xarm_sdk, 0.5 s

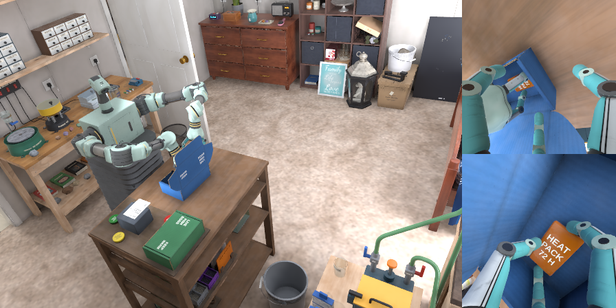R 543 23 873, 48 -1 -88, -88 2 -48, 64, tips 0 -4 144, 49 27 147, -53 29 147. L 505 128 951, 0 -25 -97, 4 97 -25, 114, tips 0 65 147, 56 -32 146, -56 -32 147. Base. Camera 1627 -947 2053, -51 62 -60, 83 55 -13
right.set_servo_cartesian([543.3, 22.8, 873.0, -151.1, 0.0, -91.2])
right.set_gripper_position(384)
right.move_thumb(0.0, -4.2, 144.4)
right.move_index(49.0, 27.1, 147.5)
right.move_middle(-52.9, 28.8, 146.8)
left.set_servo_cartesian([505.4, 127.5, 951.5, -165.8, 0.4, 177.9])
left.set_gripper_position(680)
left.move_thumb(0.0, 65.3, 146.9)
left.move_index(56.0, -32.4, 146.3)
left.move_middle(-55.9, -32.2, 146.9)
base.move(0.0, 0.0, 0.0)

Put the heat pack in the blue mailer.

right.set_servo_cartesian([544.2, 20.1, 873.5, -151.2, 0.1, -91.1])
right.set_gripper_position(298)
right.move_thumb(0.0, -4.0, 144.4)
right.move_index(40.5, 25.9, 147.5)
right.move_middle(-45.4, 27.5, 147.1)
left.set_servo_cartesian([505.6, 127.3, 951.3, -165.8, 0.4, 177.9])
left.set_gripper_position(681)
left.move_thumb(0.0, 65.6, 146.9)
left.move_index(55.9, -32.2, 146.4)
left.move_middle(-56.1, -32.2, 146.9)
base.move(0.0, -0.1, 0.0)
